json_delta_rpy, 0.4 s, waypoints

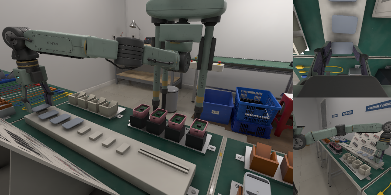R 666 -460 35, 0 0 -100, 98 -21 0, 63. Base. Camera 1068 118 309, -87 -29 -39, -32 95 1

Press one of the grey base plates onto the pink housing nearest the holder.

{"arm": {"position": {"x": -11.4, "y": 47.2, "z": 43.8}, "grip": 0.46}, "base": {"forward": 0.1, "left": 0.0, "turn_left": 0.0}}
